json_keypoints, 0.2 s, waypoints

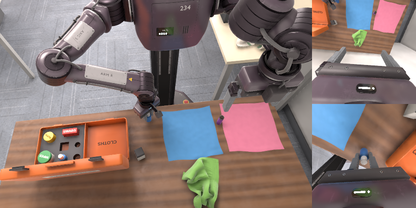R 313 -133 55, 0 0 -100, 57 -82 0, 27. L 537 117 493, 0 0 -100, 0 100 0, 110. Base. Camera 770 -135 939, -50 5 -86, 12 99 -2
{"right": {"points": [312.5, -133.3, 174.8, 299.3, -113.4, 54.9, 326.1, -152.1, 54.7]}, "left": {"points": [537.2, 116.8, 612.5, 537.2, 182.0, 492.6, 537.1, 52.0, 492.4]}, "base": [0.0, 0.0, 0.000]}

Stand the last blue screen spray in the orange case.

{"right": {"points": [312.4, -132.9, 201.8, 300.5, -114.4, 81.8, 325.6, -150.7, 81.9]}, "left": {"points": [536.9, 116.9, 612.7, 537.0, 181.9, 492.8, 537.0, 51.9, 492.7]}}
